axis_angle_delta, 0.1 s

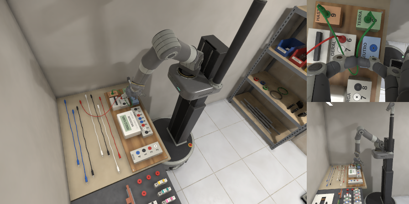R 408 -148 963, 4 -43 -90, -100 -8 0, 0, tips 0 -12 158, 30 111 168, 0 6 160, -30 114 166. Base. Camera 697 679 1952, -34 -55 -76, -91 40 11

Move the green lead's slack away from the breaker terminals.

position: 0.0 0.0 0.6; thumb: 0.0 0.9 -0.5; index: 0.0 -0.2 0.1; middle: 0.0 -1.3 -0.8; ring: 0.0 -0.8 0.5
base: 0.0 0.0 0.0
